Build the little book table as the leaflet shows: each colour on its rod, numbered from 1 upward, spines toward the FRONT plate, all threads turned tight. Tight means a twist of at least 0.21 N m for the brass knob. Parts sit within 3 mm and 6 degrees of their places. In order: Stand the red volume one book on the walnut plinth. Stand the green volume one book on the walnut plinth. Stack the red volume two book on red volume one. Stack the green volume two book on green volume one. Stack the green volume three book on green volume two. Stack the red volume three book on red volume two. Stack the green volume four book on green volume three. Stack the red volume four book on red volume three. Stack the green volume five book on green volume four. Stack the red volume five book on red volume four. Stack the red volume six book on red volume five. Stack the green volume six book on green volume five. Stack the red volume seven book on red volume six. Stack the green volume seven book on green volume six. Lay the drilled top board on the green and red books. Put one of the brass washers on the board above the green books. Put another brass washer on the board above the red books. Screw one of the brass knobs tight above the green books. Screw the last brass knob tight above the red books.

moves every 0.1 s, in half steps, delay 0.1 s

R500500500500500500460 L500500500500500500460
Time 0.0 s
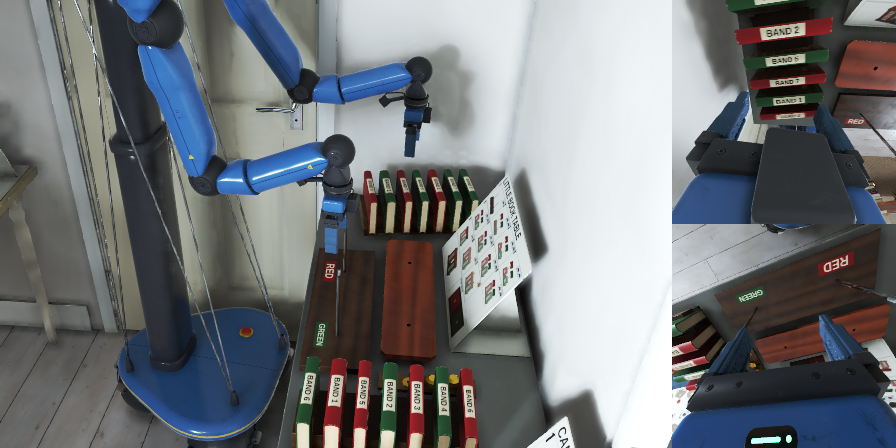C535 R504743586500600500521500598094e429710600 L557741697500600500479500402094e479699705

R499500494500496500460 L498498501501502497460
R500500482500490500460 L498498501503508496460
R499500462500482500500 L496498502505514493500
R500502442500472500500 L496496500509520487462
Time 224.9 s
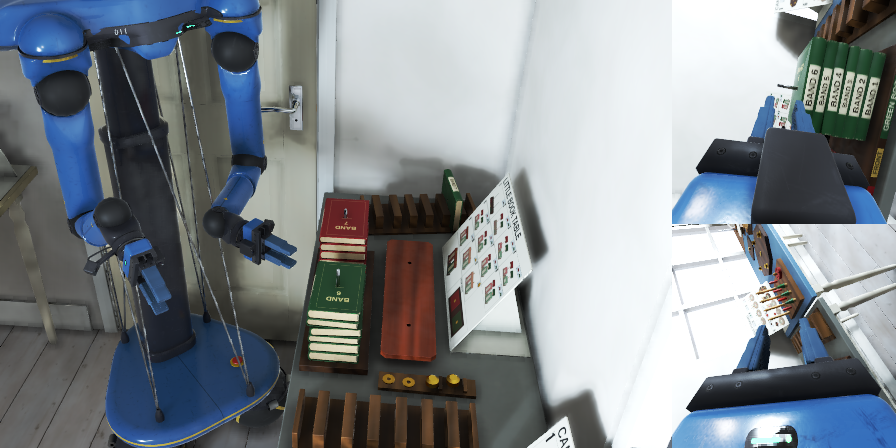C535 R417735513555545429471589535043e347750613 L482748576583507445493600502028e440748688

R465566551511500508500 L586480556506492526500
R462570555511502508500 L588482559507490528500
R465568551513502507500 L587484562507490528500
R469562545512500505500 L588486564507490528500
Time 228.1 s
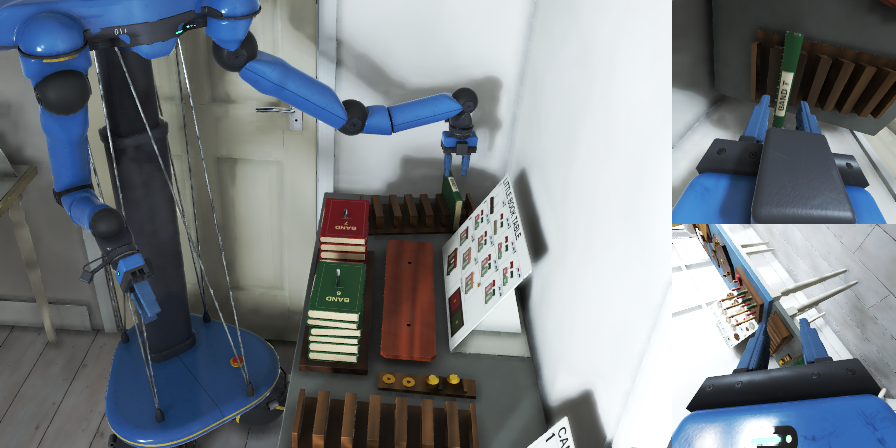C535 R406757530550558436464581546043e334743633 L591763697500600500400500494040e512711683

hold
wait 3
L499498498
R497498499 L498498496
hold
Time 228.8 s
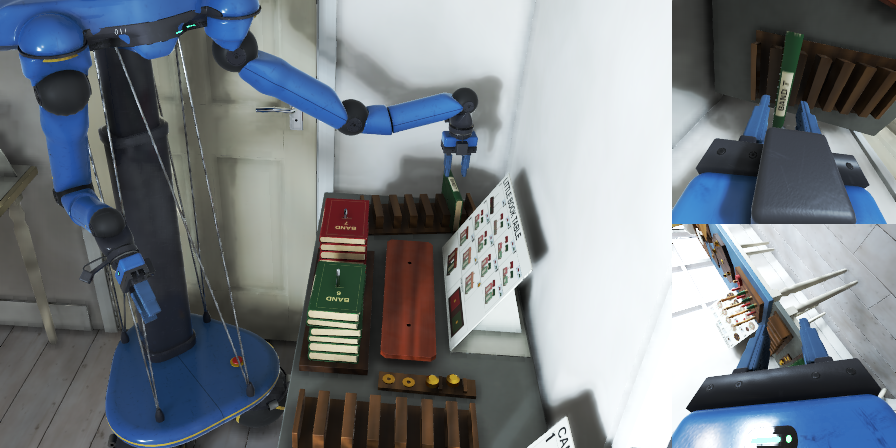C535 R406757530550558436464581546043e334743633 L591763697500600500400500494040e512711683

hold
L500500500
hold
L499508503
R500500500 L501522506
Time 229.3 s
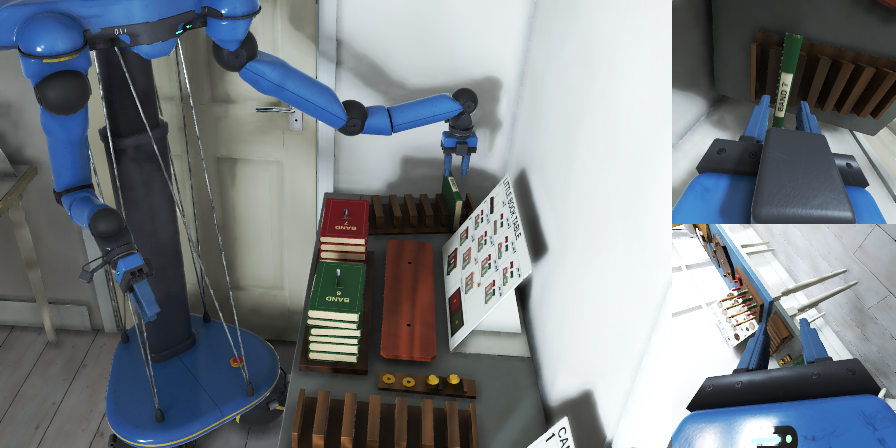C535 R406757530550558436465581546043e334743633 L590764697500600500400500494040e512712683

L502540508500498500500
L501552506
L499552503
L500540500
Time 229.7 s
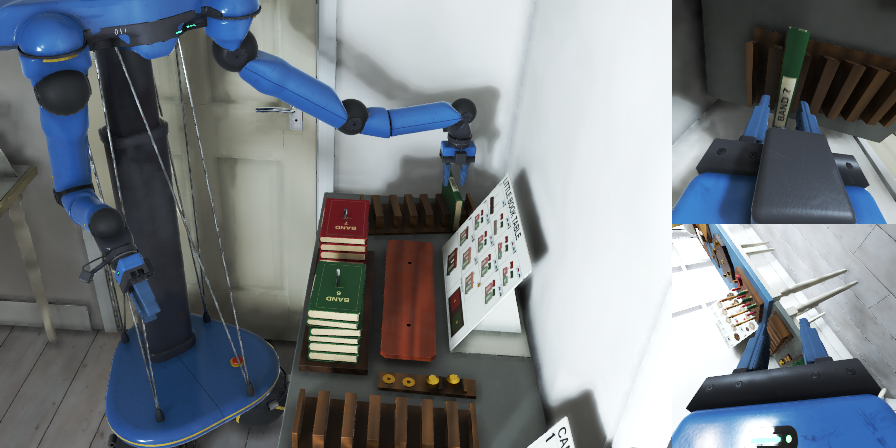C535 R406757530550558436464581546043e334743633 L591776698500600500400500493040e512711683

L500524500
L500510500
hold
hold
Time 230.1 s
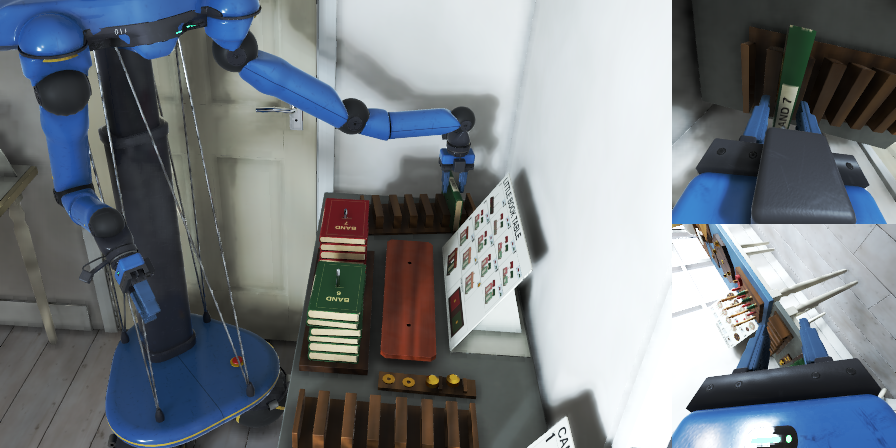C535 R406757530550558435465581546043e334743633 L591778698500600500400500493040e513711683

L500500500500500500460
hold
hold
hold
hold
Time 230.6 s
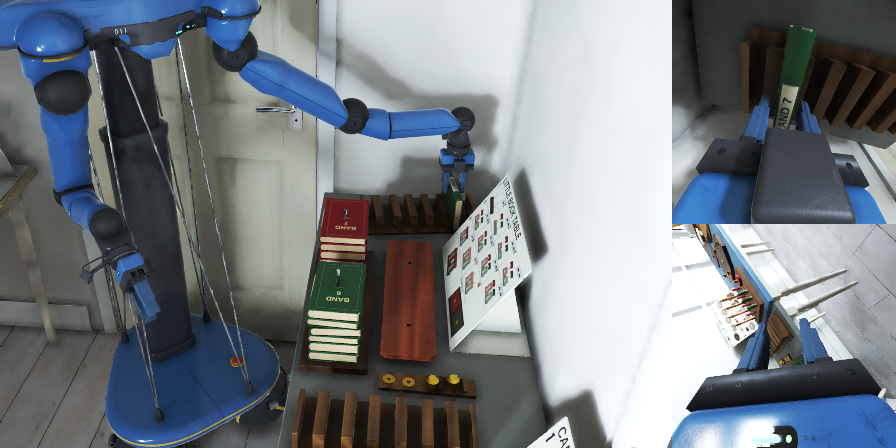C535 R406757530550558435464581546043e334743633 L591778698500600500400500493026e513711683

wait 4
L500498500
L500496500
L500490500
L500480500
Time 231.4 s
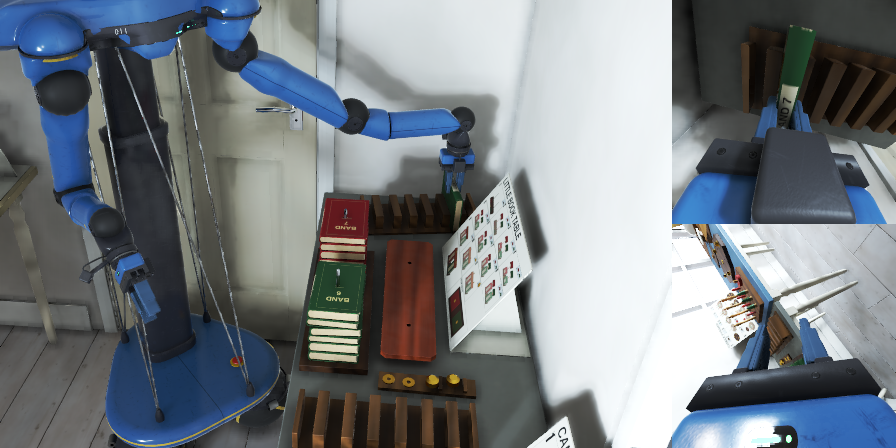C535 R406757530550558435464581546043e334743633 L591777698500600500400500493022e512711683

L498460501
L498440501501500497500
L496420500502500490500
L490408498501500484500
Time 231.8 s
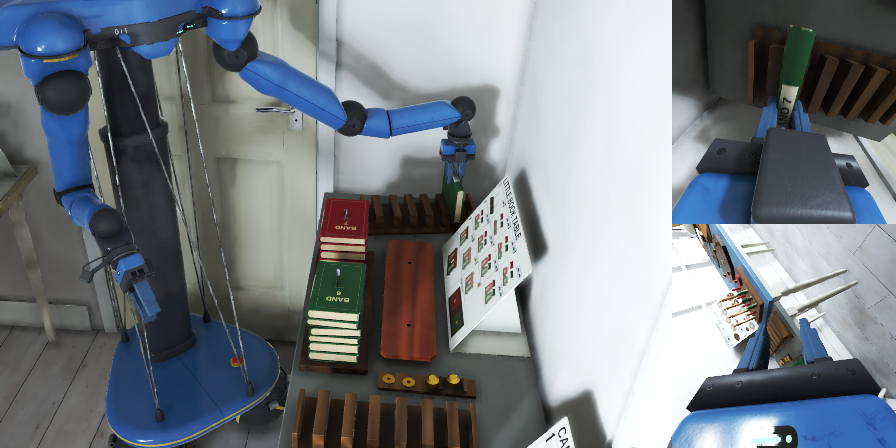C535 R406757530550558435464581546043e334743633 L590765699503600501400503493022e510714683

L484408495501500475500
L477418489503500470500
L467438470503500470500
L459456449501502470500
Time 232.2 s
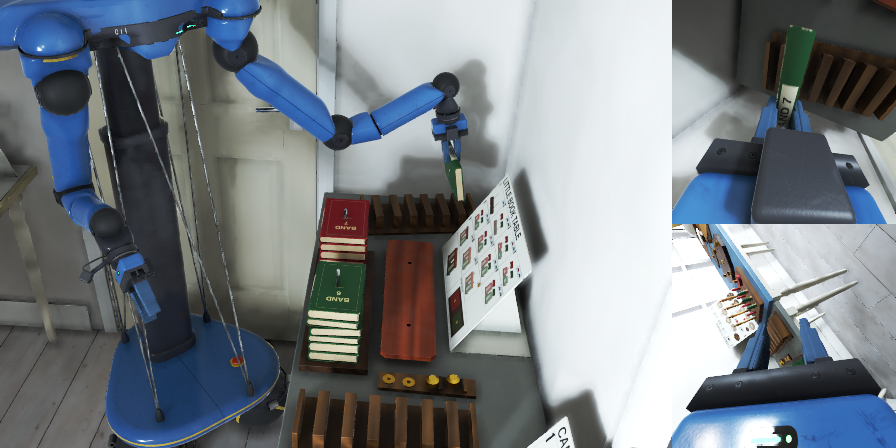C535 R406757530550558435464581546043e334743633 L584747694527596502404527493022e500726681

L452474430500502473500
L447484417499502476500
L445488411499502476500
L443490412499502476500
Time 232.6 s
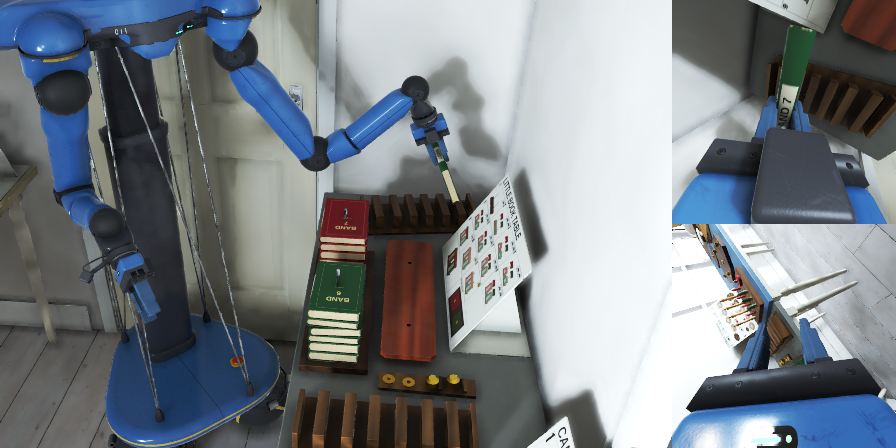C535 R406757530550558435464581546043e334743633 L574743678543590502410543495022e484738673

L443490412499504476500
L445490411499504476500
L443490412499502476500
L442492411499502476500
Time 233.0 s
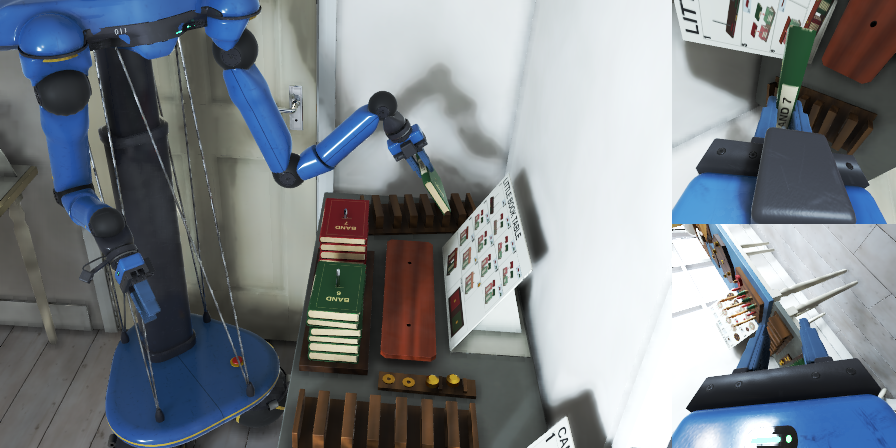C535 R406757530550558435464581546043e334743633 L560741656561579501421561496022e466746666

L443492412499504476500
L443492412501504475500
L443494412501502475500
L443494412499502476500
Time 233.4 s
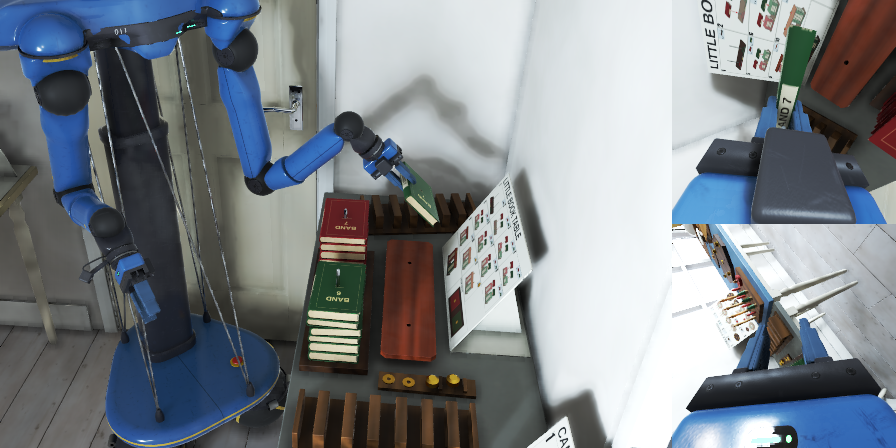C535 R406757530550558435464581546043e334743633 L548740639573568500432573498022e448750665

L443494412499504476500
L443496412499504476500
L443496412499504476500
L444498414499504476500
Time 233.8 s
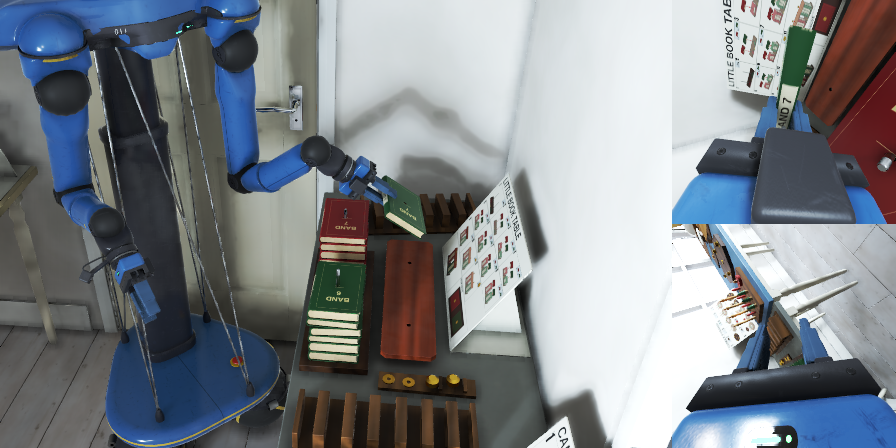C535 R406757530550558435464581546043e334743633 L535739619585553499447585499022e439750669

L443500412499504476500
L443500412499504476500
L443500412499504476500
L443500412501504475500
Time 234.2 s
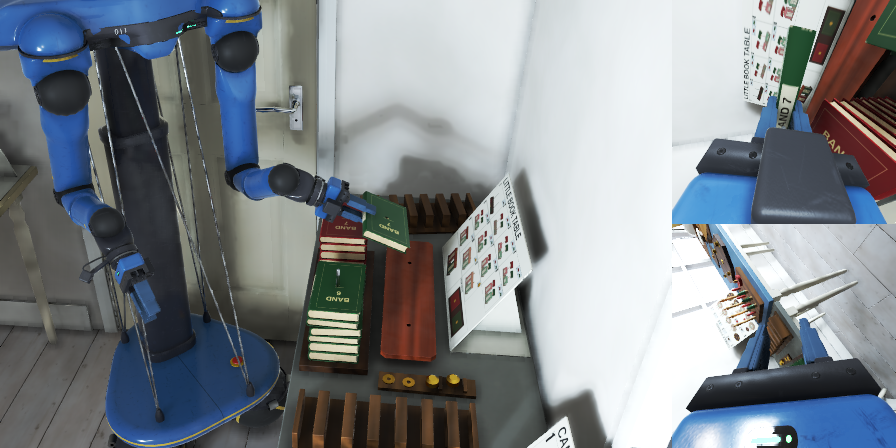C535 R406757530550558435464581546043e334743633 L521739598594534496466594500022e439750669

L441502413501502475500
L441504413499502476500
L443502412499504476500
L443504412502504477500
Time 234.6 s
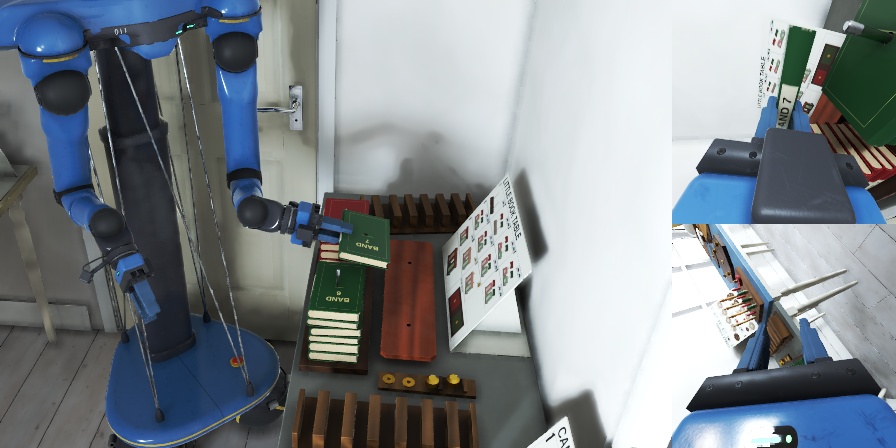C535 R406757530550558435464581546043e334743633 L507740578599515494485599500022e440750661

L445504416502502477500
L449504425500502478500
L461502444499502485500
L476502465500502491500
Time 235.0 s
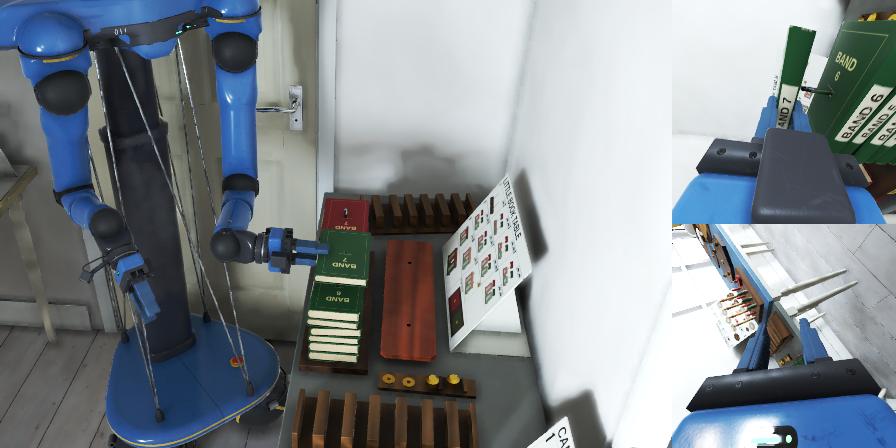C535 R406757530550558436464581546043e334743633 L497741564600502493498600500022e439748648

L490500485
L498498496
hold
hold
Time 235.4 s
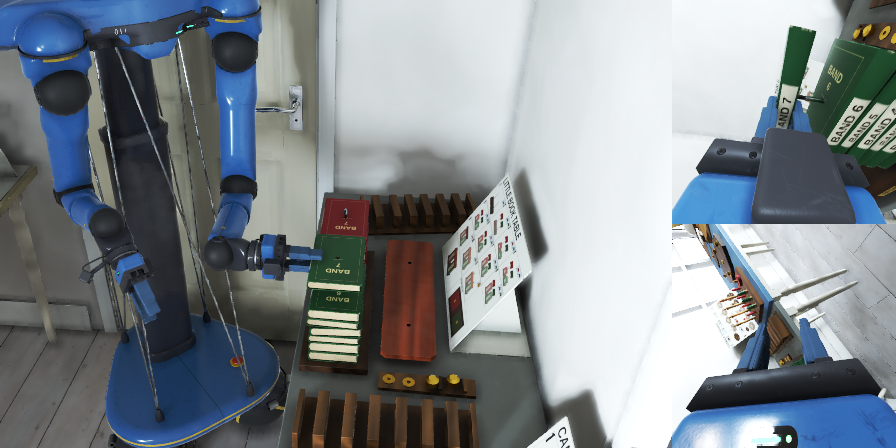C535 R406757530550558436464581546043e334743633 L496741562600501492499600500022e438747646

hold
hold
L499498503498500496500
hold
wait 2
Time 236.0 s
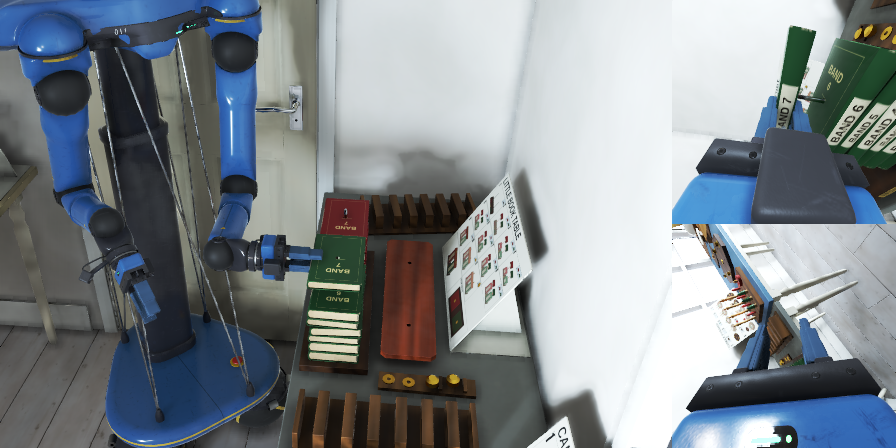C535 R406757530550558436464581546043e334743633 L496741562600500492500600500022e438748647

L498500501502498499500
L496504502
L498506501
L499508503
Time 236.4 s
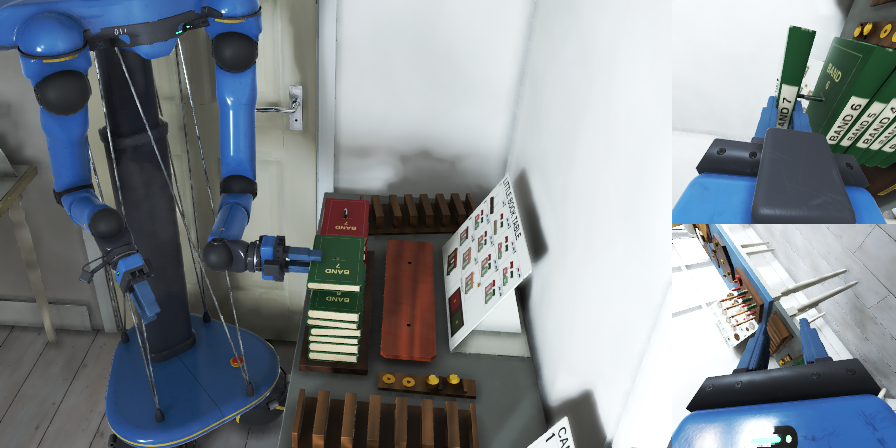C535 R406757530550558436464581546043e334743633 L496743562600500493500600500022e438747646

L499510503
L500512500
L500514500
L500520500
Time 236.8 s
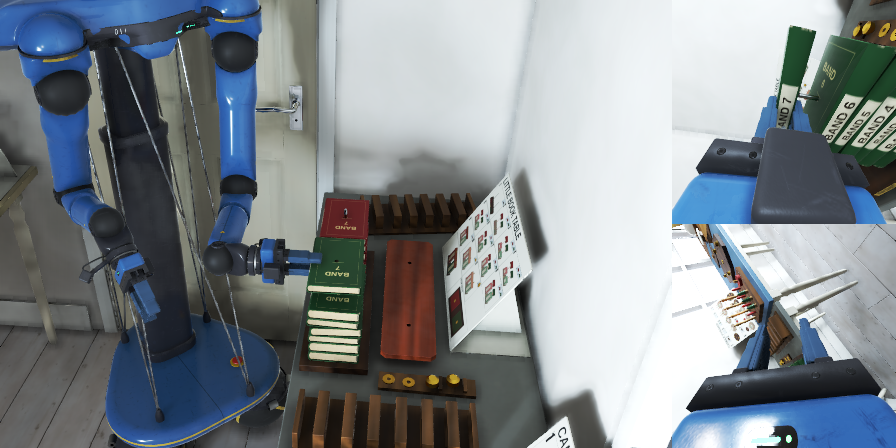C535 R406757530550558435465582546043e334743633 L496744563600498493502600500022e438747646

L500520500
hold
hold
L502494499
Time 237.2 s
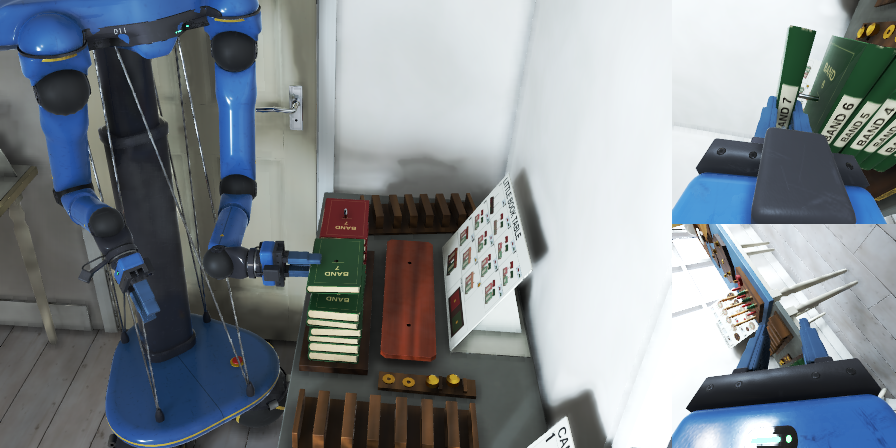C535 R405757530550558435465582546043e334743633 L496745563600495493505600499022e438747646

L502474499
L500470500
hold
hold
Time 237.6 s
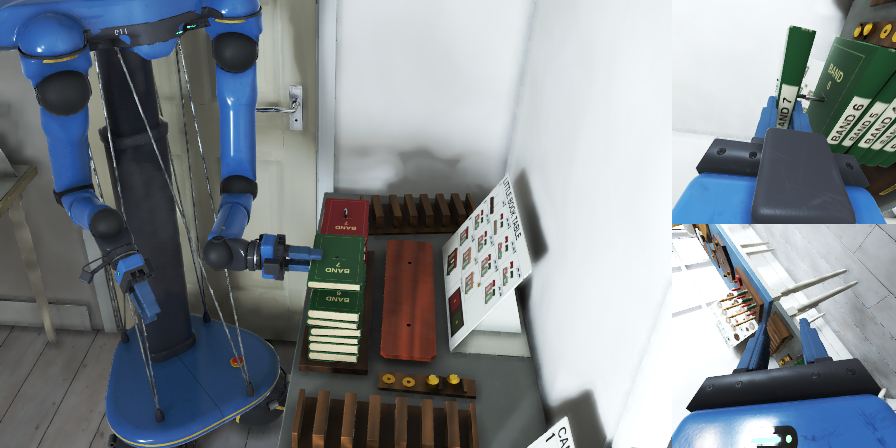C535 R406757530550558436464581546043e334743633 L496741562600501493499600501022e438748646

hold
hold
hold
L504504498
L505508497499500498500
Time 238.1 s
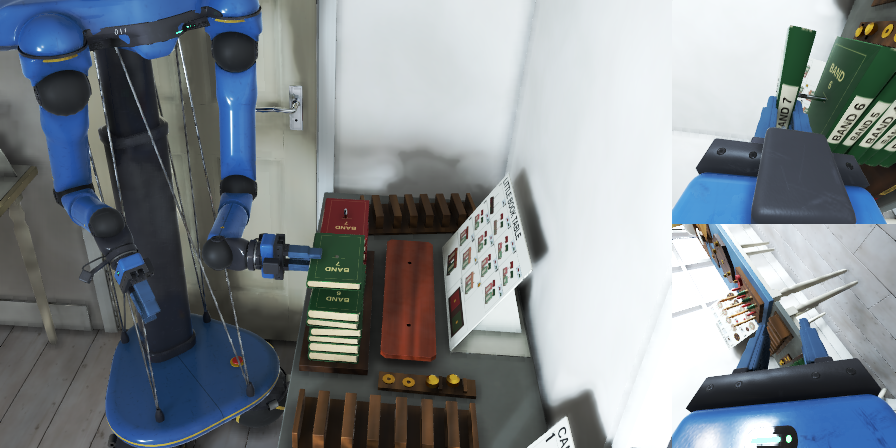C535 R406757530550558436464581546043e334743633 L496742562600500493500600501022e438747646

L502508499
L500508500
L500510500
L500512500
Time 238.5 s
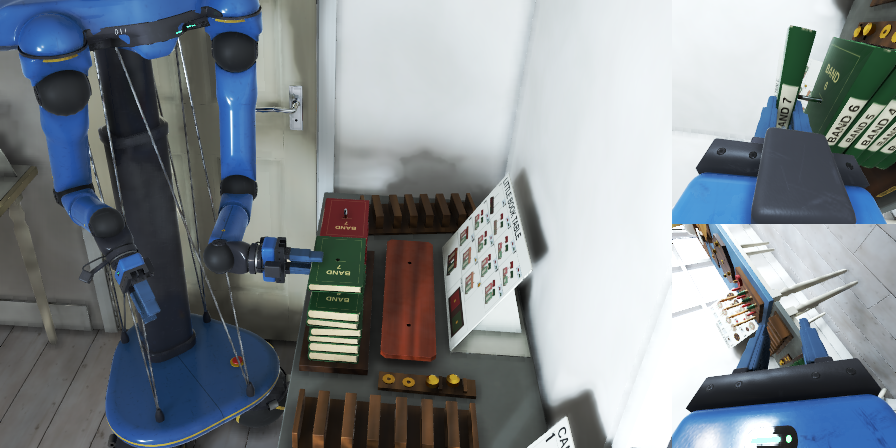C535 R406757530550558436464581546043e334743633 L496744562600500493500600500022e438747646

L500514500
L498516501
L498510501
hold
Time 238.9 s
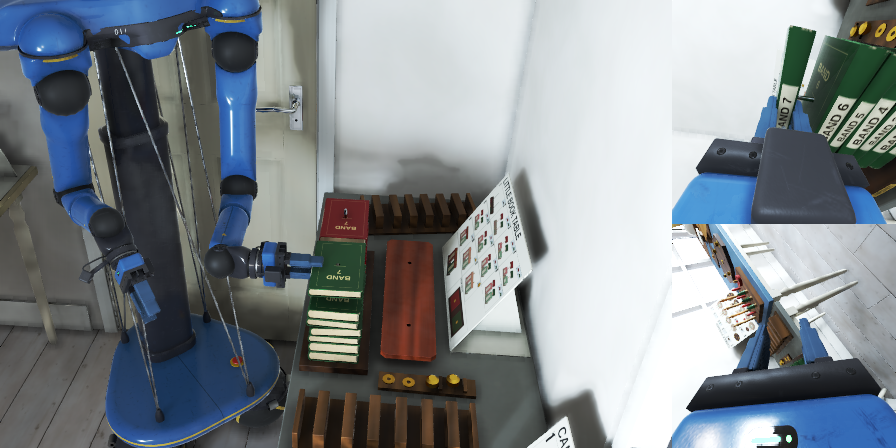C535 R406757530550558436464581546043e334743633 L496747562600500493500600500022e438747646

hold
hold
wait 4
L498504501
L498512501
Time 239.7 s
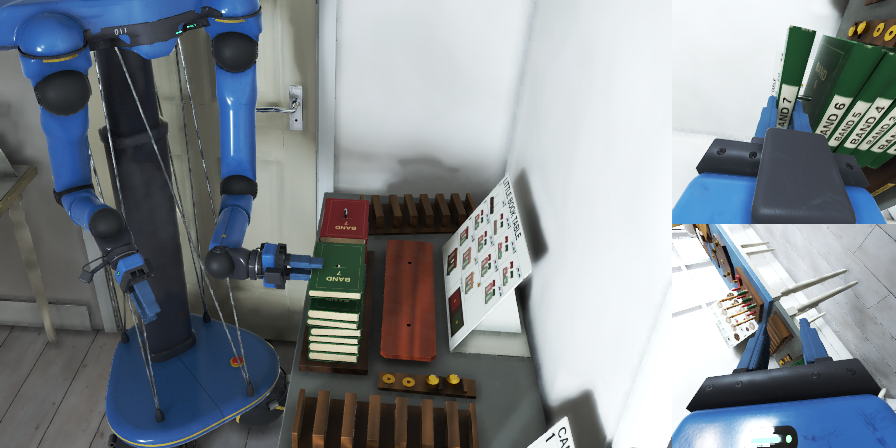C535 R406757530550558436464581546043e334743633 L496748562600500493500600500022e438747646

L498514501
L498514501500500500510
L497508499500500500507
hold
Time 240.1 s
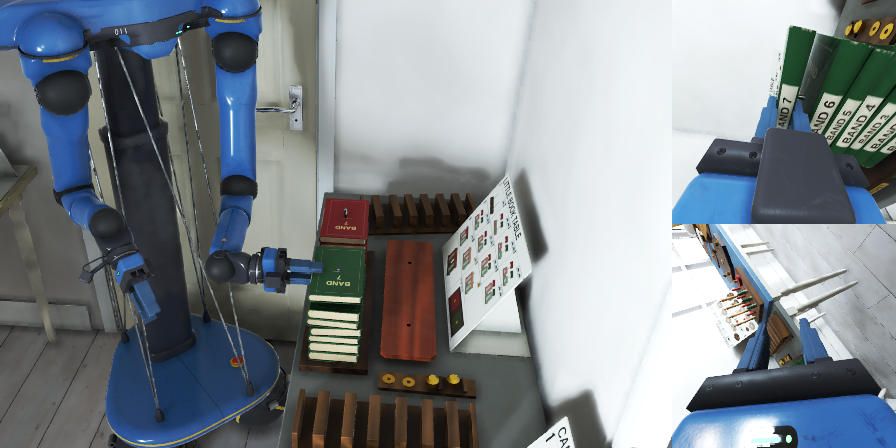C535 R406757530550558436464581546043e334743633 L496751562600500493500600500022e438747646

hold
hold
hold
hold
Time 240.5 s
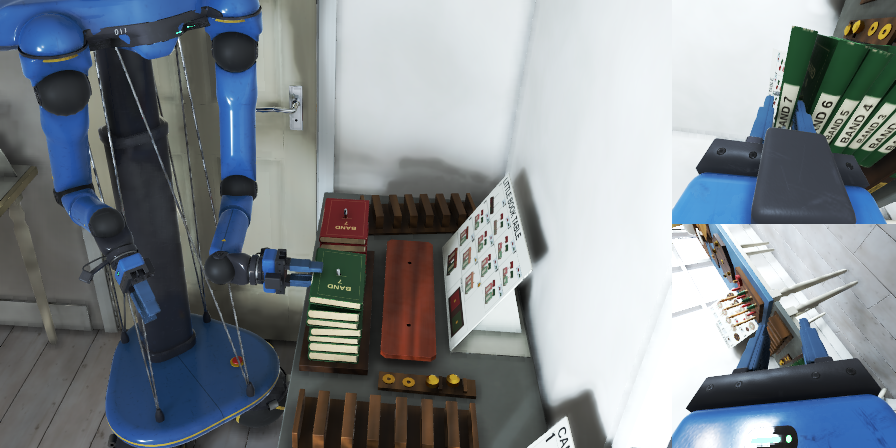C535 R406757530550558436464581546043e334743633 L496751562600500493500600500029e438747646

L496498502
L494500501
L483502502
L472502503
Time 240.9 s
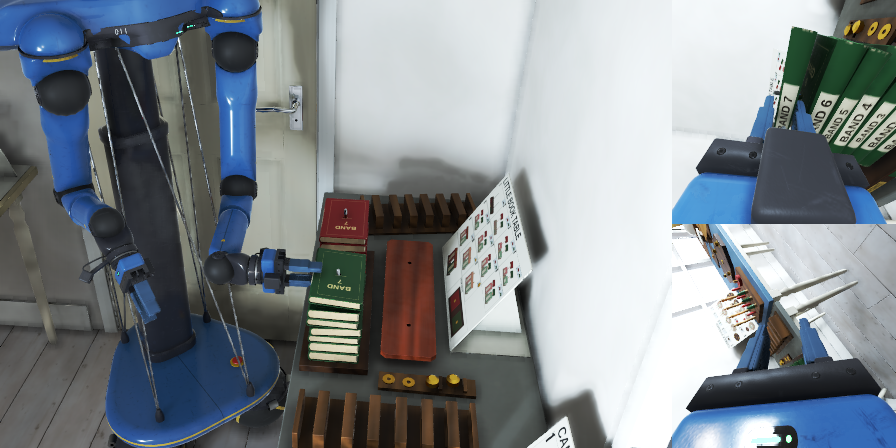C535 R406757530550558435464581546043e334743633 L495751562600500493500600500029e438747646

L468504503
L468502503
L466496504
L463492503
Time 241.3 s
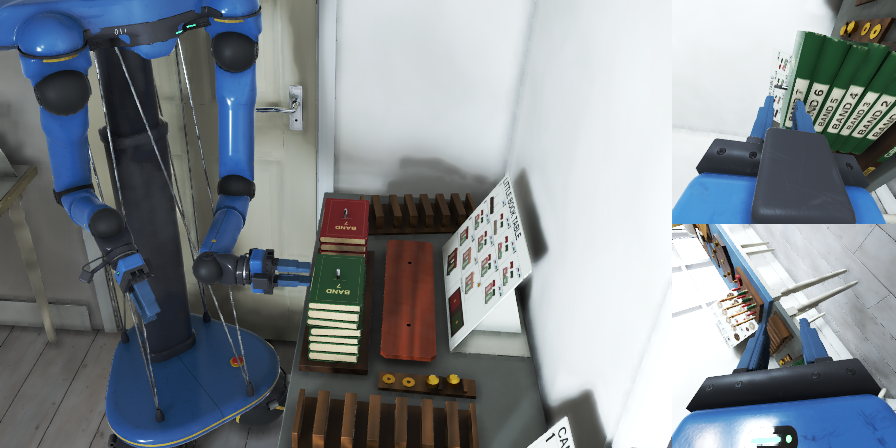C535 R406757530550558436465581546043e334743633 L487751563600500493500600500029e436747646

L462490504
L463490503
L479494502
hold
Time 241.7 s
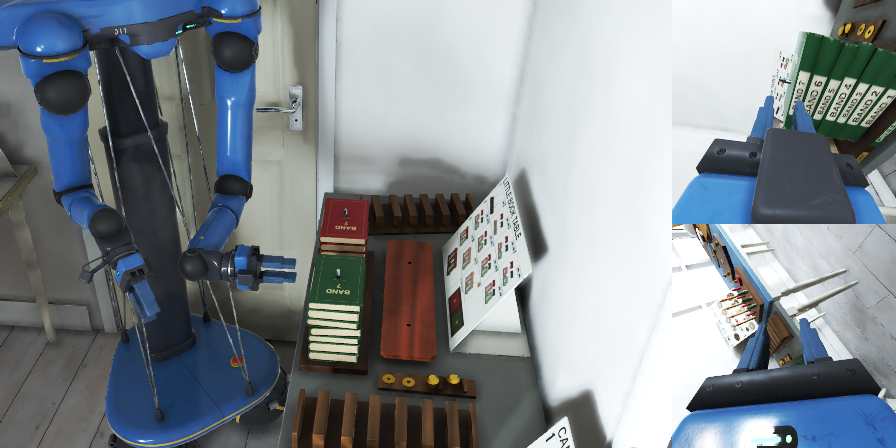C535 R406757530550558435465581546043e334743633 L480750563600500493500600500029e435747646

hold
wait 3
L502500499
hold
hold
